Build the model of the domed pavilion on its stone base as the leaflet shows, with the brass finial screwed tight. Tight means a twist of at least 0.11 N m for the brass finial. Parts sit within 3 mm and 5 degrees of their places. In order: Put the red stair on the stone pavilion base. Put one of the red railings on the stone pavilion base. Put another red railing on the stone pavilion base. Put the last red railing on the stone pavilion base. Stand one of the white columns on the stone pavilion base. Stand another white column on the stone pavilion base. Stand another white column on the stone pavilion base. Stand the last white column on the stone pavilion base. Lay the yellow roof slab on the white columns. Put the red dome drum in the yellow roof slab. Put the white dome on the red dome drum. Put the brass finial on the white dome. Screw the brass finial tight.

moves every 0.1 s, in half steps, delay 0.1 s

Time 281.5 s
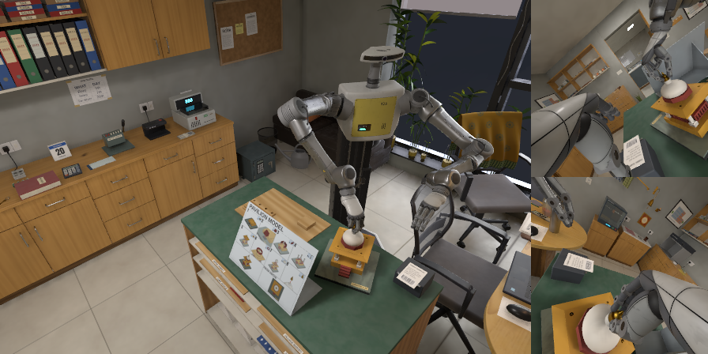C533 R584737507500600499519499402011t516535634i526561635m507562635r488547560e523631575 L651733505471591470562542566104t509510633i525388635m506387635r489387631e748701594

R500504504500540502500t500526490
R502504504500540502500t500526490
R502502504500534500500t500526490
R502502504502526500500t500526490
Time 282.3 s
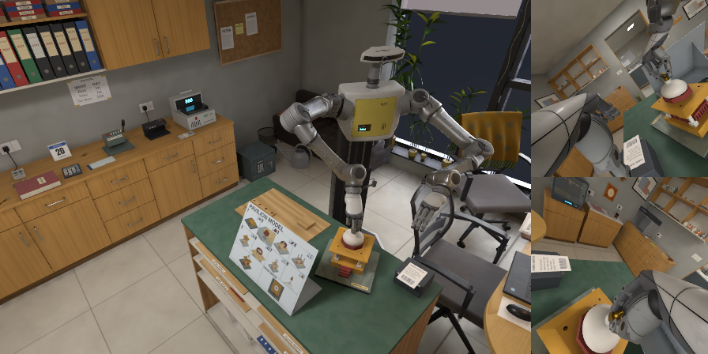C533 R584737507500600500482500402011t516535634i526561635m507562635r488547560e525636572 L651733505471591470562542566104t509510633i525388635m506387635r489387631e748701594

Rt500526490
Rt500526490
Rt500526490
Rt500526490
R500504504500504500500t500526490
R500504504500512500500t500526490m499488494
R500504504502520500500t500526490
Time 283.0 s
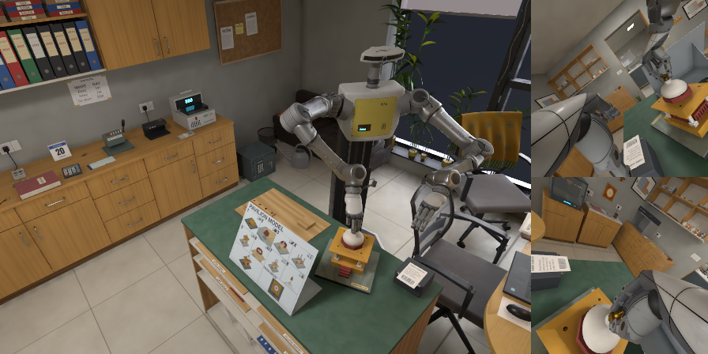C533 R584737507500600499481499402010t516535634i526561635m507562635r488547560e525636572 L651733505471591470562542566104t509510633i525388635m506387635r489387631e748701594

R500504504502528500500t500526490
R502504504502536500500t500526490
R502504504500534500500t500526490e533502480
R500504504500526502500t500526490
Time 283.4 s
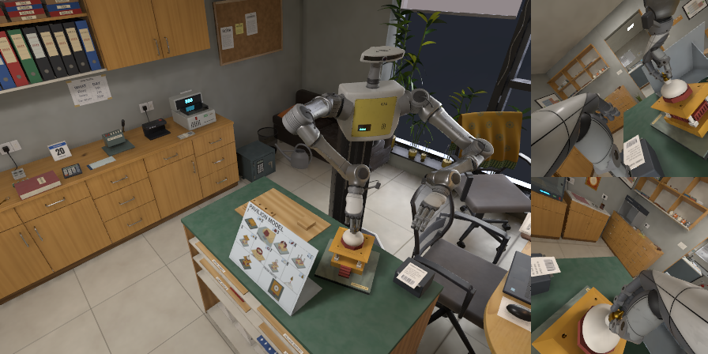C533 R584737507501600500463500407011t516535634i526561635m507562635r488547560e528637570 L651733505471591470562542566104t509510633i525388635m506387635r489387631e748701594

R500504504502516502500t500525490
Rt500525490
Rt500525490
R498504504500500500500t500525491
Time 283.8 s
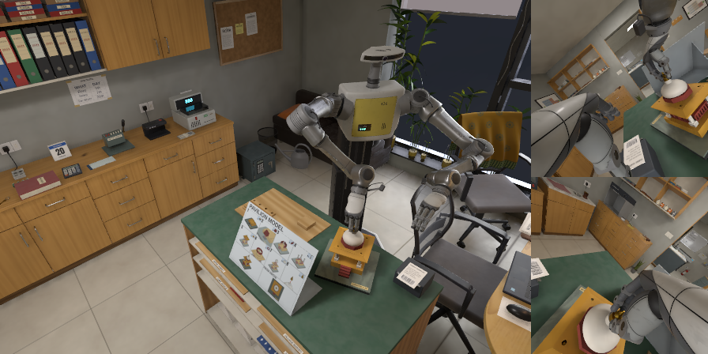C533 R584737508500600500452500412010t516535634i526561635m507562635r488547560e532636568 L651733505471591470562542566104t509510633i525388635m506387635r489387631e748701594

Rt500525491
Rt500525491
Rt500525490
R500504502502502500500t500525490
R500504502502504500500t500525491
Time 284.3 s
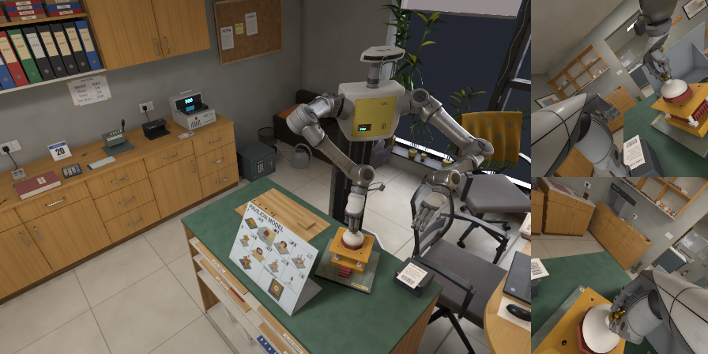C533 R584737508500600499452499412010t516535634i526561635m507562635r488547560e532636568 L651733505471591470562542566104t509510633i525388635m506387635r489387631e748701594

R500504504500508500500t500525491
R500504504500514500500t500525491
R500504504502522500500t500525491
R500504504502526500500t500526491
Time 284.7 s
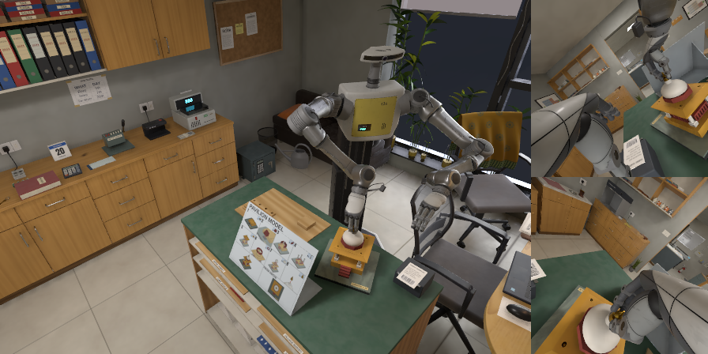C533 R584737507500600499448499415011t516535634i526561635m507562635r488547560e533636567 L651733505471591470562542566104t509510633i525388635m506387635r489387631e748701594

R500504504500528500500t500526491
R498504504500530500500t500526491
R500504504502526500500t500526490e529504487
R500504504502520500500t500526490
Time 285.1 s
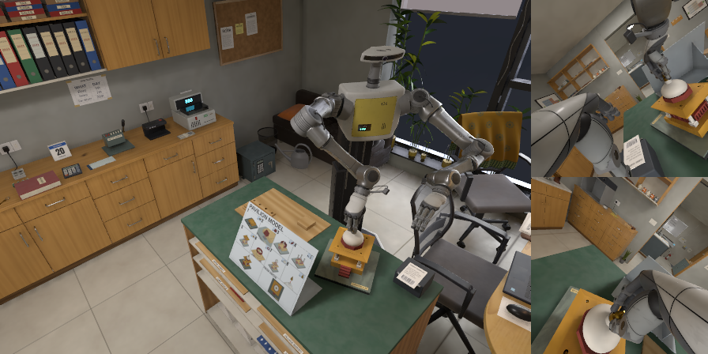C533 R584737507500600499433499425011t516535634i526560634m508563635r488547560e536637566 L651733505471591470562542566104t509510633i525388635m506387635r489387631e748701594

Rt500526490m498486494
Rt500526490
R498504504500502500500t500525490
Rt500525490m500486493
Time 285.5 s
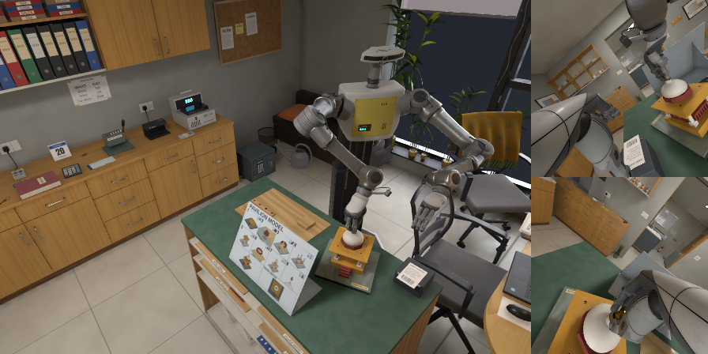C533 R584737507500600500428500431010t516535634i526560634m506563635r488547560e539637565 L651733505471591470562542566104t509510633i525388635m506387635r489387631e748701594

Rt500525490
Rt500525490
Rt500525491
Rt500525491
R500504504500506500500t500525491
R500504504500516500500t500526491
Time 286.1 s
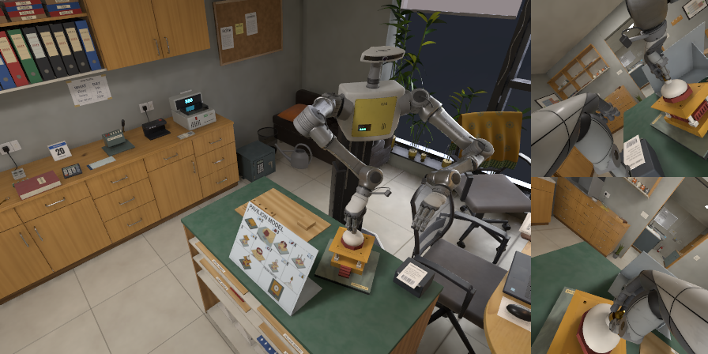C533 R584737508500600500427499431010t516535634i526560634m508562635r488547560e539637565 L651733505471591470562542566104t509510633i525388635m506387635r489387631e748701594

R500504504502528500500t500526491
R500504504502534500500t500526490
R500504504500532500500t500526490i497490496
R498504504500522500500t500526490
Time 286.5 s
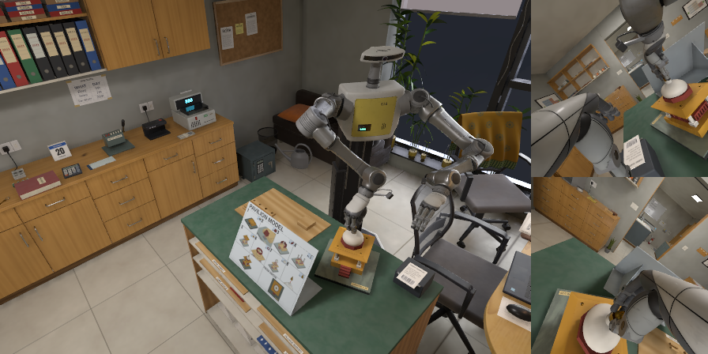C533 R584737508500600500417500444011t516535634i526560634m508563635r488547560e542638563 L651733505471591470562542566104t509510633i525388635m506387635r489387631e748701594

Rt500526490
Rt500526490
Rt500526490
Rt500526490
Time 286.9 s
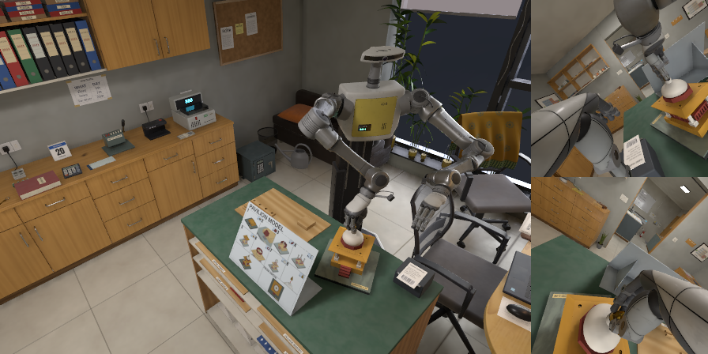C533 R584737508500600500413499451011t516535634i526560634m508563635r488547560e543638562 L651733505471591470562542566104t509510633i525388635m506387635r489387631e748701594

R500504504t500526490
Rt500520493i497493497m498489495
R500502504t500507498i499498499m499496498
R498500504500498498500t500499500i500501500m501500500
R498498504m501500500
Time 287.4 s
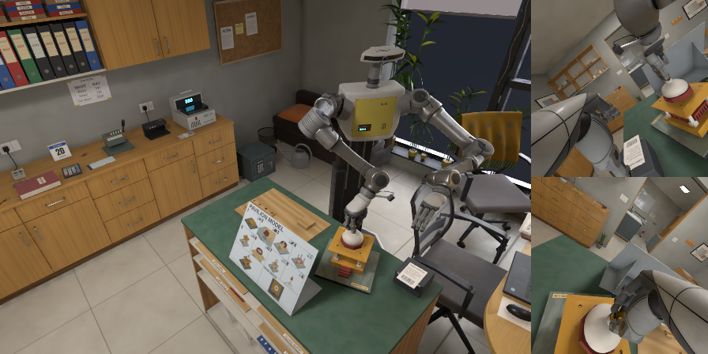C533 R584737508500600500413499451012t516534634i526560634m507564635r488547560e544638562 L651733505471591470562542566104t509510633i525388635m506387635r489387631e748701594

R498496504500490500500t500499500i500501500m501500500
R498496502500458500500t500499500i500501500m500501500e480492509
R498496502500422500500t500497500i500503500m500502500
R498496504500402500500t499496499i500507500m500505499r500499503
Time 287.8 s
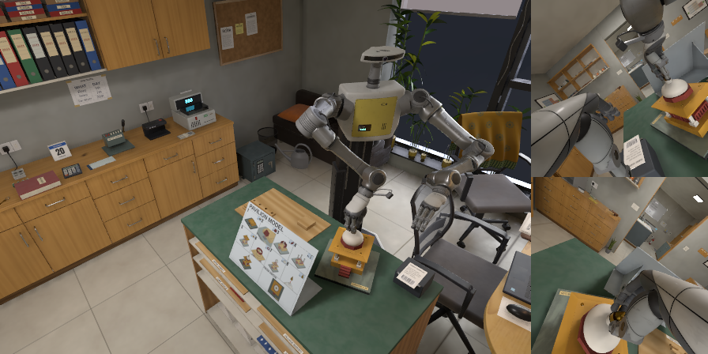C533 R584737507500600500424500435016t515532634i527562634m508566636r488547560e541637564 L651733505471591470562542566104t509510633i525388635m506387635r489387631e748701594

R498498504500404500500t500498500i500507501m499505499r500499506e430496535
R498500504500436498500t500501500i499505501m499503500
Rr501499506
Rm499499500r501498505
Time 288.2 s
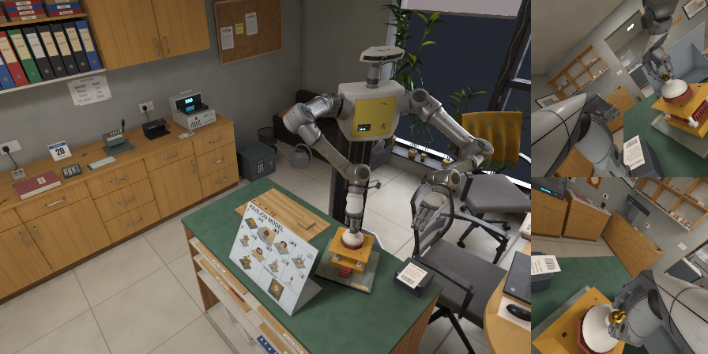C533 R583737508499600500469500405024t515530634i526569635m507571635r489546566e529635570 L651733505471591470562542566104t509510633i525388635m506387635r489387631e748701594

hold
Rr500499502
Rr500500501
hold
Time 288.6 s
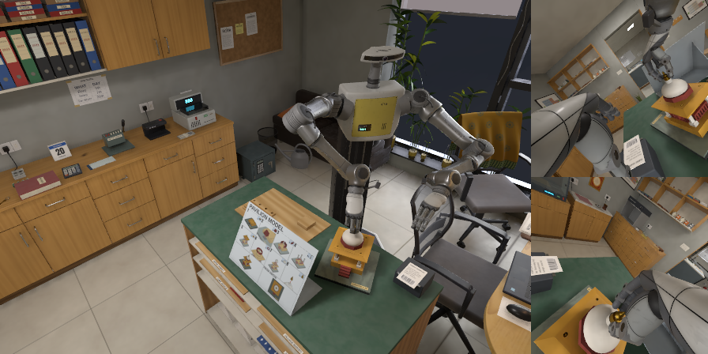C533 R584737508500600500469500405023t515531634i526569635m507570635r489543571e527636571 L651733505471591470562542566104t509510633i525388635m506387635r489387631e748701594

hold
R498498502t500501500i500498500m500499500
R498498504500502500500t501505500i500495500m500496500
Ri500495500
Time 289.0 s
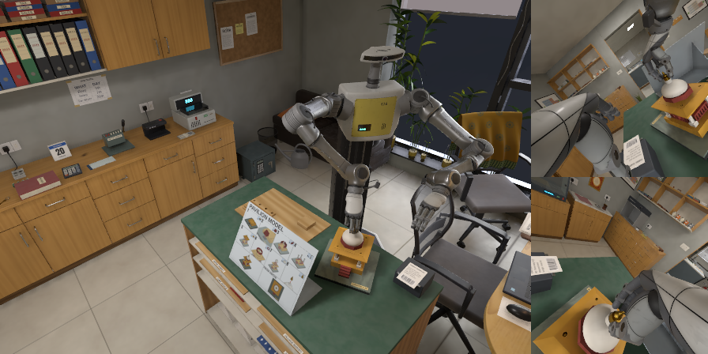C533 R583737508500600500469500405021t515531634i526568635m507570635r489544571e527636571 L651733505471591470562542566104t509510633i525388635m506387635r489387631e748701594

R500498504498504500500t500499500i500495500m500496500
Rt500499500i500495500m500496500
R500498502500502500500t500499500i500499500m500496501
Rm500496500
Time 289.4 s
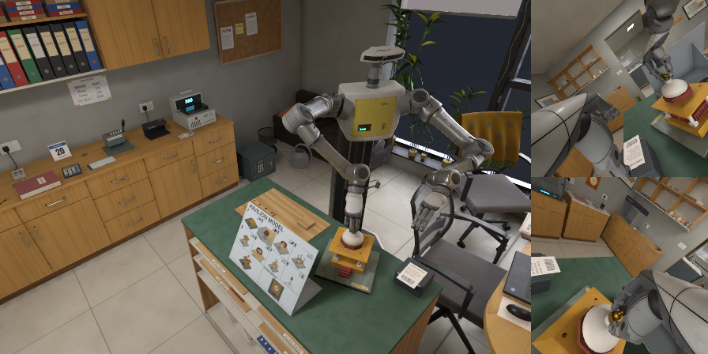C533 R583737508500600500467500406016t515532634i526564636m507565635r489544571e527636571 L651733505471591470562542566104t509510633i525388635m506387635r489387631e748701594

R500500504500502500500t500502500i500499499m501500500
R500502504500504500500t501512497i499492498m500496498r500500499
R500504504t502520494i498488497m499492496r500500497
R500502502500502500500t502520493i497488496m499491495
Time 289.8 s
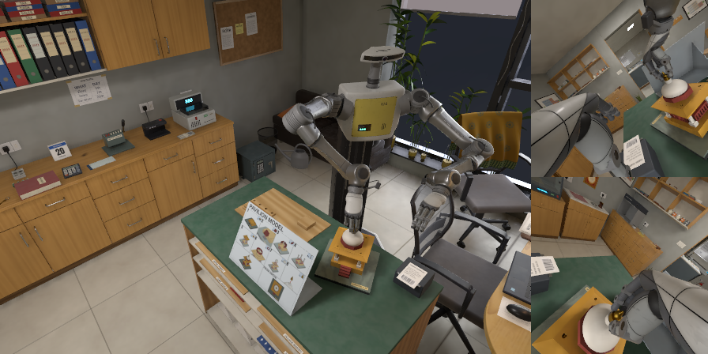C533 R583737508500600500465500406013t516534634i526563636m507564635r489544571e528636570 L651733505471591470562542566104t509510633i525388635m506387635r489387631e748701594

R500502502500502500500t502521492i497488495m499490495r500500497
Rt502523491i497486494m500490495r500500497
Rt502526490i497485494m500489495r500500497
Rt502526491i497486495r500500497
